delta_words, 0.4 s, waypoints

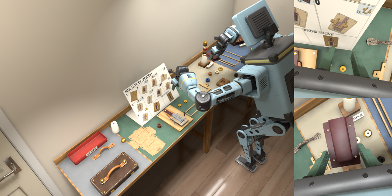R 417 1201 1700, -18 93 32, 87 0 49, 72. L 81 1282 1463, -23 94 26, 76 0 65, 41. Base. Camera 2213, -7 68 73, 99 11 0

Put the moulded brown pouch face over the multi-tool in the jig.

R right 0 close 5 L right 1 B488568522
